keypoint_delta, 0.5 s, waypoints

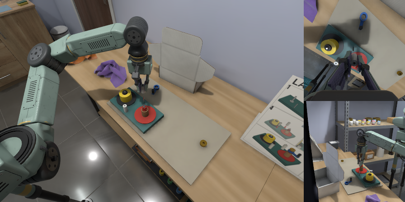R -56 482 473, 0 100 0, 99 0 -17, 15. Base. Camera 629, -3 77 63, 100 4 0

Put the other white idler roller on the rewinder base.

R497517505513501498484501502 B500500500
